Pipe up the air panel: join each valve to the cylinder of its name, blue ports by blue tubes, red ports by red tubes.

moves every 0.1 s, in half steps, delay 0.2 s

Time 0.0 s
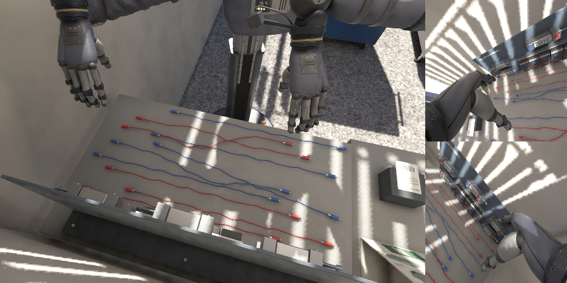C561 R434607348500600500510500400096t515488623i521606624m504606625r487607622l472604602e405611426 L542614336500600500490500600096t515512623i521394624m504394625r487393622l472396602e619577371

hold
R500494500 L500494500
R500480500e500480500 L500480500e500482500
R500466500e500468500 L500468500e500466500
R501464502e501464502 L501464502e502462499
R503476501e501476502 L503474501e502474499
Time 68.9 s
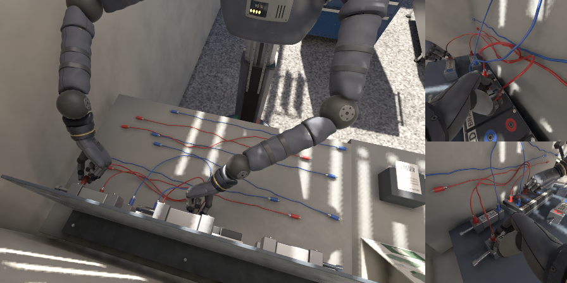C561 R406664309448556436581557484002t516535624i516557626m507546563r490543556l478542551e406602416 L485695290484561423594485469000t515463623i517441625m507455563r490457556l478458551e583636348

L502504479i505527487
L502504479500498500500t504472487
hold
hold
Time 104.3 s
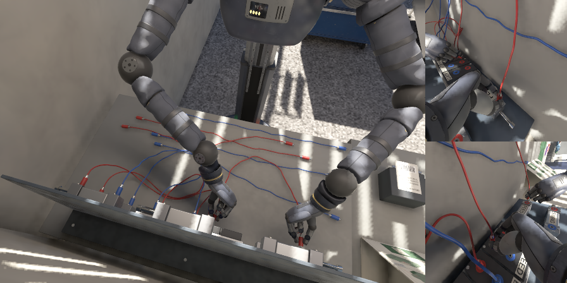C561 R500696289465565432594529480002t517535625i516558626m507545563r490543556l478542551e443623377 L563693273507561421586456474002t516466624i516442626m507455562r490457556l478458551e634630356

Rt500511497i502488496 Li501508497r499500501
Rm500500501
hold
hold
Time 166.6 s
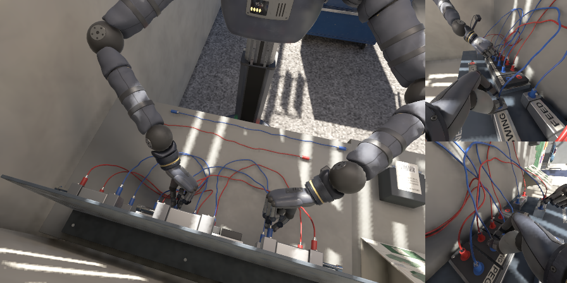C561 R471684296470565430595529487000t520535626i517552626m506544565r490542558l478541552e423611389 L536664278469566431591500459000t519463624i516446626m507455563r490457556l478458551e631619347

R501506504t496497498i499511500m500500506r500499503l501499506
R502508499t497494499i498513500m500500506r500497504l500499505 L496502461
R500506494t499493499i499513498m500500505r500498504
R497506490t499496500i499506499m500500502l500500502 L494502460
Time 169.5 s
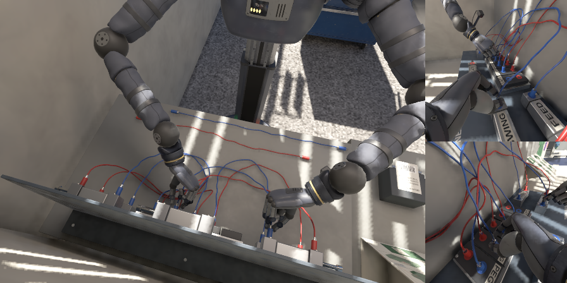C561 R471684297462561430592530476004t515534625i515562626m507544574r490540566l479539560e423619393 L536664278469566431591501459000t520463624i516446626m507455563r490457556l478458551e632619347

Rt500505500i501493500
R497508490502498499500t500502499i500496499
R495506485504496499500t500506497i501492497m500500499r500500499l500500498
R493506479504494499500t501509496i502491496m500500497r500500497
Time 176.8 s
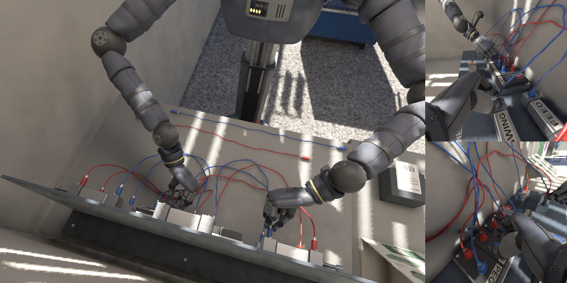C561 R470686296463562431593530477010t515529624i515565625m506543574r490541566l479539560e423617392 L536664279469566431591500459000t518464625i517446626m507455564r490457557l478459552e634618348

R509476529 L506482527500500500500t498506500i498488499m500500506r500501503
R514460550500502500500 L510470539i499493500m500501504r500500502l500500502
R516460558499510496500 L516464545500496500500t500501500i500498500m500501503
R521466554500520492500 L524464549500492500500r500500502
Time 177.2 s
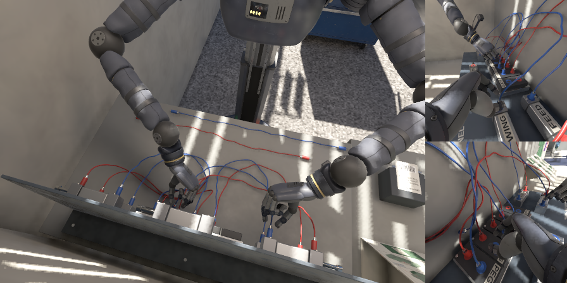C561 R472681301462562431592530476010t515529624i515565625m506543574r490541566l479539560e420616395 L538661284469566431591500459011t515471624i515435625m507456573r490459563l478460557e638616349

R521478541501530489500 L535474546500484500500l500500501
R522488529498534488500 L546486540500478500500r500501501
R520494525498534486500 L550494533500474500500r500501501
R520496523498534486500 L551496528500474500500
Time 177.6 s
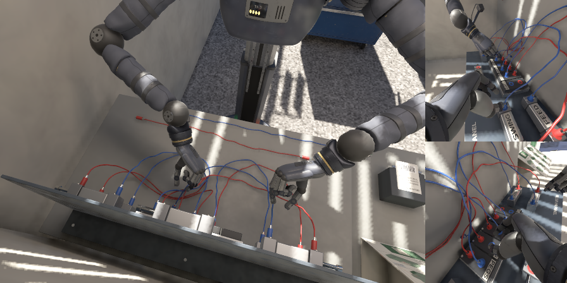C561 R476676311454565439588522458010t515529624i515565625m506543574r490541566l479539560e420622401 L545655294477566428595500470011t515471624i516435625m507457574r490459565l478460559e648613356

R517496522498534488500 L548496527498472501500
R518496524500534487500 L548498525498472501500
R518496524500534487500 L550498524500472500500
R518496524498534488500 L550498526499474498500
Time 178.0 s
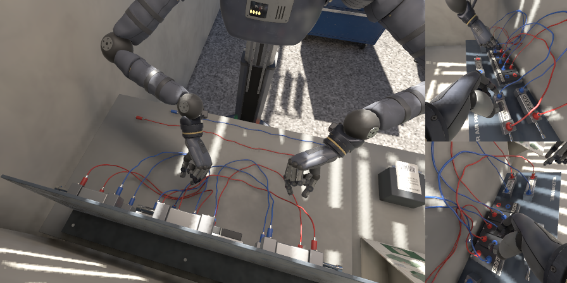C561 R480675316447570451576513437010t515529624i515565625m506543574r490541566l479539560e424629403 L557654300492565425599500490011t515471624i516435625m507457574r490460566l478460559e656614366

R518496524498534488500 L548498527499474498500
R518496524498532488500 L548498525498474501500
R517494522498532488500 L545500522498474501500
R517498522500532487500 L540504521499476498500
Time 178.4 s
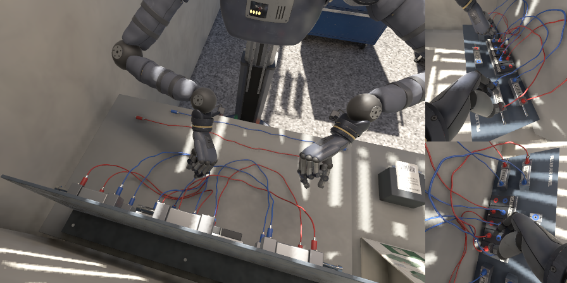C561 R484675322444574464559506420010t515529624i515565625m506543574r490541566l479539560e430637403 L568654305507565424600500509011t515471624i516435625m507457574r490460566l478460559e661614374

R515506521500530487500 L533516517499482498500
R512516517500524492500 L523528514500486500500
R507530510499514496500 L513532508
R503538503499506498500 L505530503
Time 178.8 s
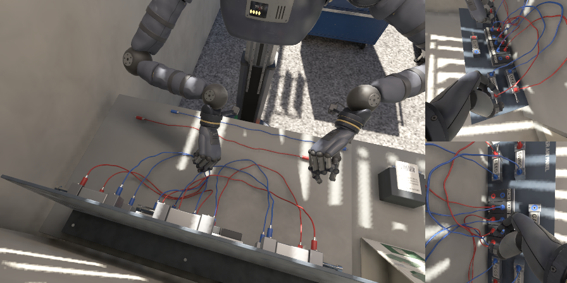C561 R486675326444579475542501409010t515529624i515565625m506543574r490541566l479539560e435641403 L575656309517564425598500522011t515471624i516435625m507457574r490460566l478460559e663613379

R501528502e503504503 L500518500
L498508501
R500500500500500500500
hold
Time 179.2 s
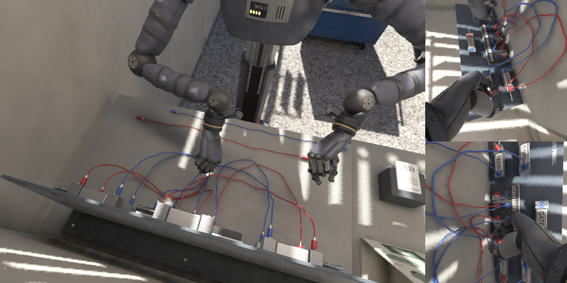C561 R487682327444580477538501408010t515529624i515565625m506543574r490541566l479539560e437644405 L576661309519565426597500524011t515471624i516435625m507457574r490460566l478460559e663616381

hold
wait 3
R499498504
R500494506
R502494508
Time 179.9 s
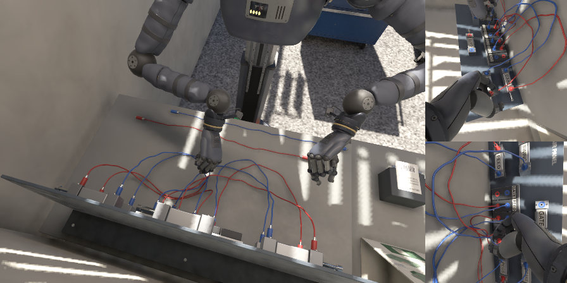C561 R487681327444580478538501408010t515529624i515565625m506543574r490541566l479539560e437644405 L576661309519565426597500524011t515471624i516435625m507457574r490460566l478460559e663616381

R501496504
hold
hold
R501522502
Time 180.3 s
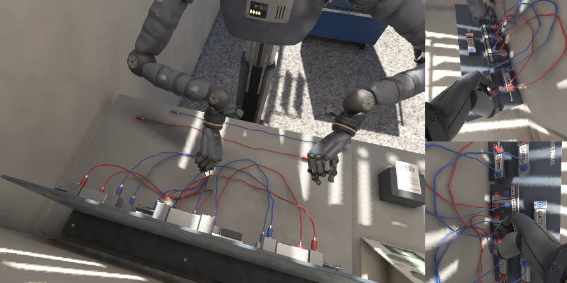C561 R487680328444580478538501408010t515529624i515565625m506543574r490541566l479539560e437644405 L576661309519565426597500524011t515471624i516435625m507457574r490460566l478460559e663616381

R499544503
R499556503498502501500
R500558500
R503554501
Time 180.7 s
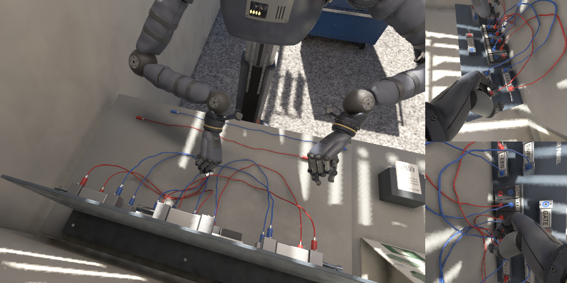C561 R487686329444580478538501407010t515529624i515565625m506543574r490541566l479539560e438645406 L576661309519565426597500524011t515471624i516435625m507457574r490460566l478460559e663616381

R500544500
R498534501e503502501
R501524502
R500512500
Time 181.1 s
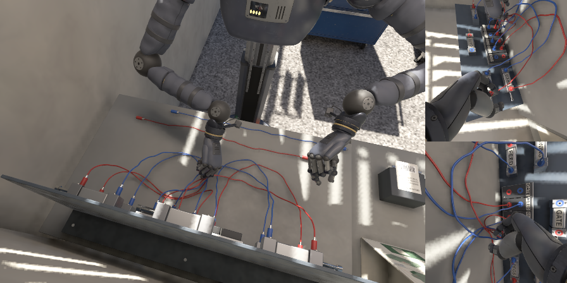C561 R487697329444579477537500407010t515529624i515565625m506543574r490541566l479539560e440648409 L576661309519565426597500524011t515471624i516435625m507457574r490460566l478460559e663616381

hold
hold
hold
hold
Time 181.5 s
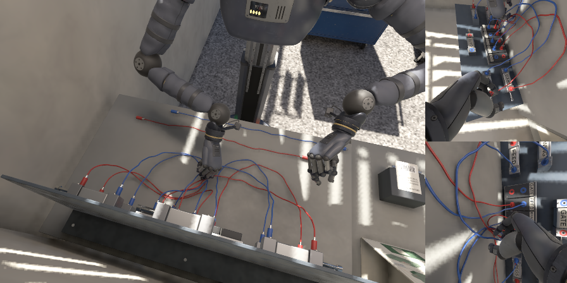C561 R487700329444579477537500407010t515529624i515565625m506543574r490541566l479539560e441648409 L576661309519565426597500524011t515471624i516435625m507457574r490460566l478460559e663616381

Rt500505500i500495500
hold
Ri500495500
Rt500504500i501495500
Rt500504500i501495500
Rt500504500i501495500
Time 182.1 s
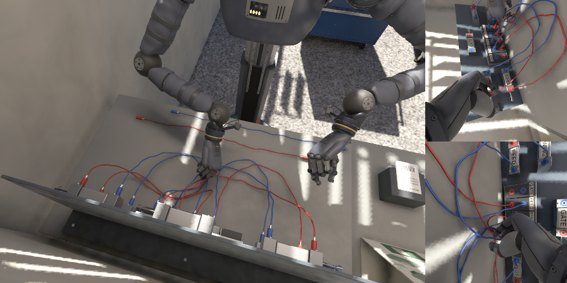C561 R487700329444579477537500407004t515533624i516560625m506543574r490541566l479539560e441648409 L576661309519565426597500524011t515471624i516435625m507457574r490460566l478460559e663616381

Rt500504500i500495500
Rt500504500i500495500
Rt500504500i501494499
Rt500505500i501494498
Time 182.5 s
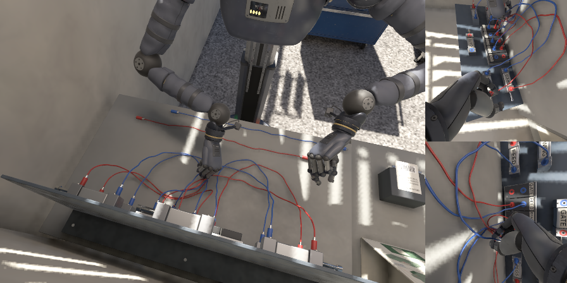C561 R487700329444579477537500407000t515538624i516554626m506543574r490541566l479539560e441648409 L576661309519565426597500524011t515471624i516435625m507457574r490460566l478460559e663616381

Rt500507499i501494498
Rt500505499i501496499
Rt500507497i501492497m500500499r500500499l500500499
Rt501512496i502487496m500500497r500500497l500500497
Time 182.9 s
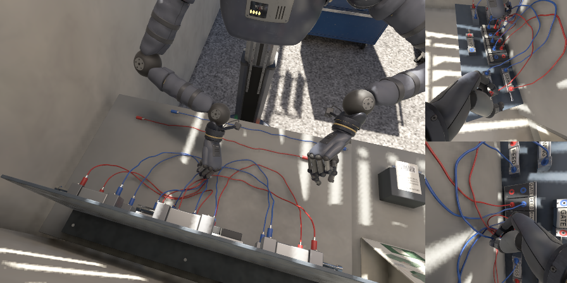C561 R487700329444579477537500407000t515540625i516553626m506543574r490541566l479539560e441648409 L576661309519565426597500524011t515471624i516435625m507457574r490460566l478460559e663616381

Rt501514495i502486495
Rm500500497r500500497l501500497
Rm500500497r500500497l501501498
Rm500500497l501501498
Rm500500497r500500497l500500498
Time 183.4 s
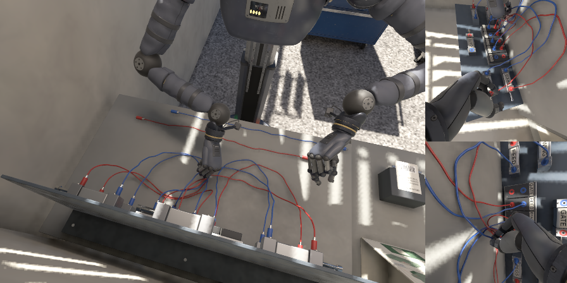C561 R487700329444579477537500407000t515540625i517551626m506543571r490541563l479539557e441648409 L576661309519565426597500524011t515471624i516435625m507457574r490460566l478460559e663616381

Rm500500497l500500498
Rm500500497r499501497l500500498
Rm500500497l500501498
R500490500
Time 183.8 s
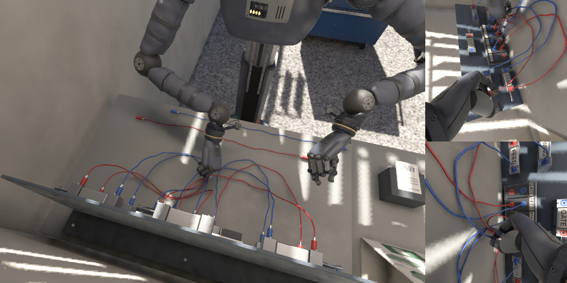C561 R487700329444579477537500407000t515540625i517551625m506543566r491541559l479540553e441648409 L576661309519565426597500524011t515471624i516435625m507457574r490460566l478460559e663616381

R500474500m500501498r500501498l500501499
R500462500l500501499
R501458502500498500500m500501499r500501499
R501468502r500501499
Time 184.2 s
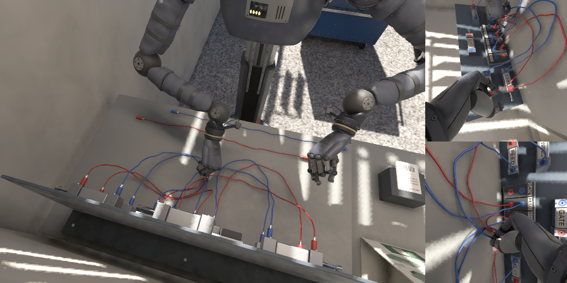C561 R487697329444579477537500407000t515540625i517551625m506544564r490542557l478541552e440648409 L576661309519565426597500524011t515471624i516435625m507457574r490460566l478460559e663616381

hold
hold
hold
hold
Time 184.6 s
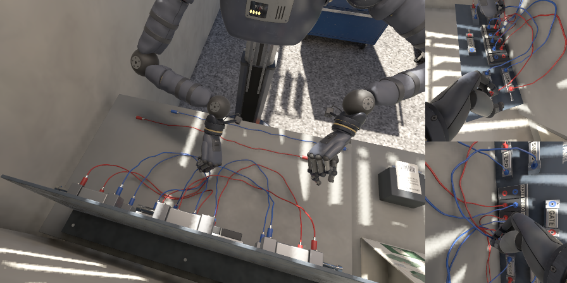C561 R487691329444580477538500408000t515540625i517551625m506545563r490543556l478542551e439647408 L576661309519565426597500524011t515471624i516435625m507457574r490460566l478460559e663616381

hold
R497480497500502500500
R492458494499504498500
R489434491499506498500
R486418490500506500500i502487495e487476473
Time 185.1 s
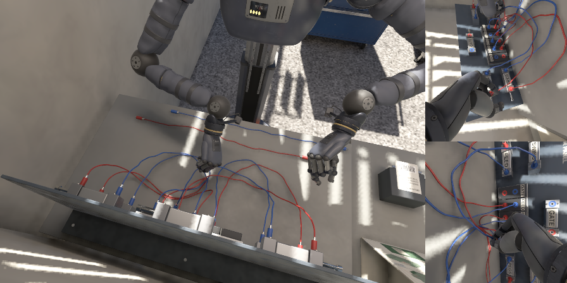C561 R487690329444579477538500407000t515540625i517551625m506545563r490543556l478542551e439647408 L576661309519565426597500524011t515471624i516435625m507457574r490460566l478460559e663616381

R483402486501506502500
R481396487503508501500
R483394486502510499500
R484396490500512500500
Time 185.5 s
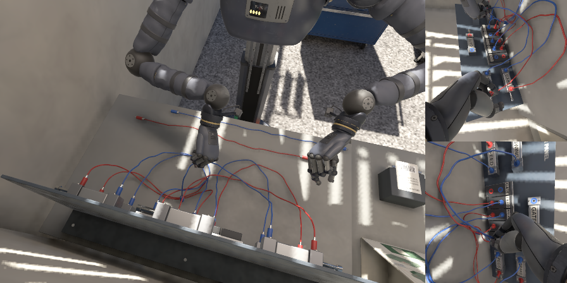C561 R484672326443580479534499406000t515540625i517551625m506545563r490543556l478542551e436642403 L576661309519565426597500524011t515471624i516435625m507457574r490460566l478460559e663616381

R490412507500520500500e512476457
R496432526500526500500
R501462531501524502500
R510484526500518500500e505476469
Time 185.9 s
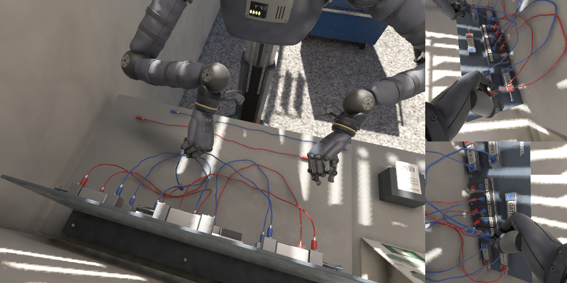C561 R481651325442580485524500403000t515540625i517551625m506545563r490543556l478542551e437637394 L576661309519565426597500524011t515471624i516435625m507457574r490460566l478460559e663616381

R514496523500514500500e468412445
R509498522500514500500e453356429
R501500529502520499500e466328427
R501500542504528499500e501322429
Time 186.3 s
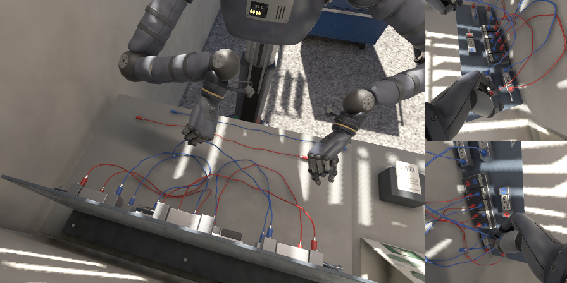C561 R483646332440580494509499400000t515540625i517551625m506545563r490543556l478542551e434619382 L576661309519565426597500524011t515471624i516435625m507457574r490460566l478460559e663616381

R504498553502534499500e532338435
R510496560502538499500e553364443
R513500561502538499500e560396456
R514514565502536499500e566436464
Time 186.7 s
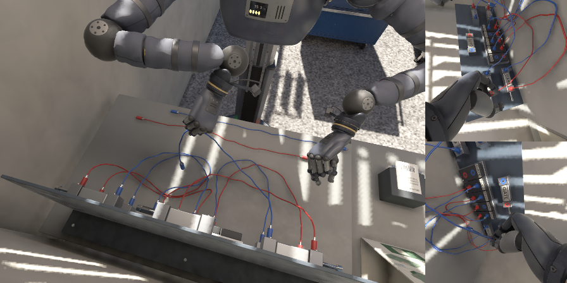C561 R483645342440580507488499401000t515539625i517551626m506545563r490543556l478542551e438586368 L576661309519565426597500524011t515471624i516435625m507457574r490460566l478460559e663616381

R518534565502534499500e567466466
R522562558502522499500e571494467
R526586549502510499500e578512467
R526598544e567546473
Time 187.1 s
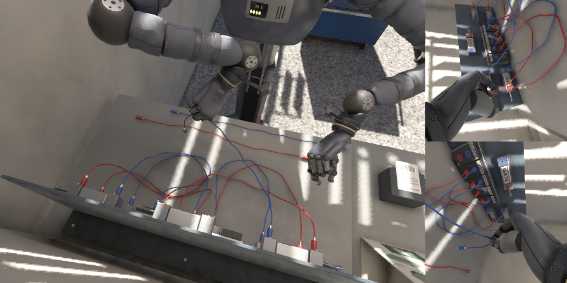C561 R486648355443580520466499406000t515539625i517551626m506545563r490543556l478542551e449577362 L576662309519565426597500524011t515471624i516435625m507457574r490460566l478460559e663616381

R527598540e555574483
R532600534e551588490
R540598527e549592497
R551592515e537608511
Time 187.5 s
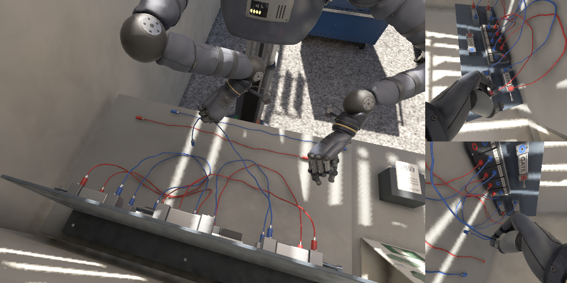C561 R491668364444580523461500408000t515539625i517551626m506545563r490543556l478542551e464586357 L576661309519565426597500524011t515471624i516435625m507457574r490460566l478460559e663616381

R559588509e529622526
R560584504e524620536
R556576504499500498500e527604540
R547566502e528580537
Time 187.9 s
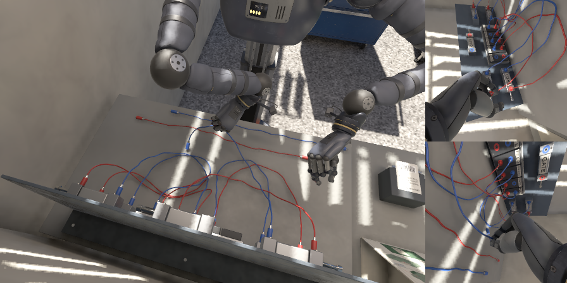C561 R504691368444579524461500408000t515539625i517551626m506545563r490543556l478542551e474616361 L576661309519565426597500524011t515471624i516435625m507457574r490460566l478460559e663616381

R540554500e527560533
R530540501e521546527
R521528502e513532521
R511514501
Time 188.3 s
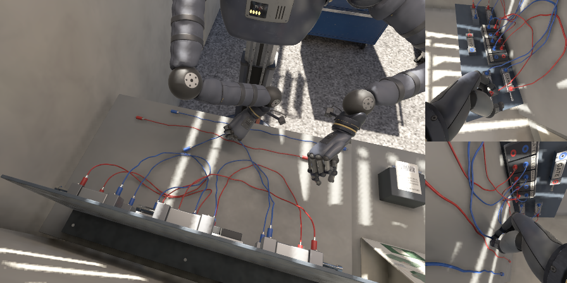C561 R513703369444579524461500408000t515539625i517551626m506545563r490543556l478542551e479628367 L576661309519565426597500524011t515471624i516435625m507457574r490460566l478460559e663616381

hold
hold
hold
hold
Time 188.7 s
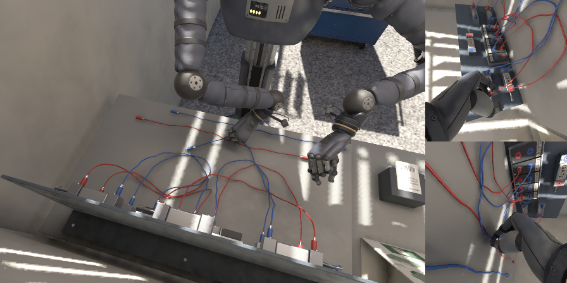C561 R515707369445580524461500408000t515539625i517551626m506545563r490543556l478542551e481632370 L576661309519565426597500524011t515471624i516435625m507457574r490460566l478460559e663616381

Ri502488495
Rt501508497i501494498m500500503r500499502l500499501
Rt501497499i500506500m500500506r500499503l501498505
Rt501490500i499513500m500499510r500499506l500499505
Rt500489500i498515500m500499508r500499505l500499504
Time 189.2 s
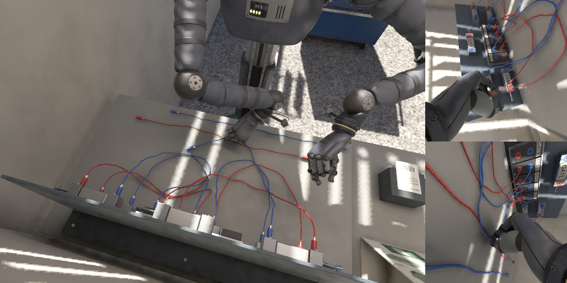C561 R515707369445580523461500408000t514539625i517551626m506545565r490542557l478541552e481632370 L576661309519565426597500524011t515471624i516435625m507457574r490460566l478460559e663616381

Rt500492500i499510500m500499504
Ri499503500m500500502r500500502l500500502
Rr500500502l501500502
Rr500500502
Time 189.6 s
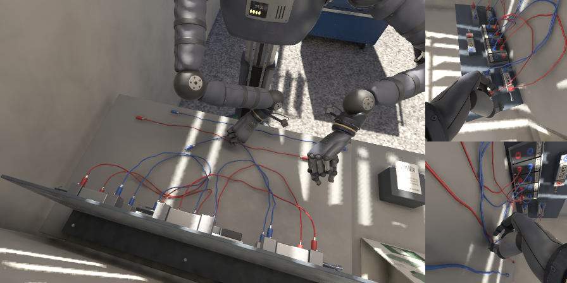C561 R515707369445580523461500408011t515529624i515565625m506543574r490541562l478540557e481632370 L576661309519565426597500524011t515471624i516435625m507457574r490460566l478460559e663616381

Rr500500502l501500501
R500494500r500500502l500500501
R500464500e509462474
R496436499r500499501e513428454
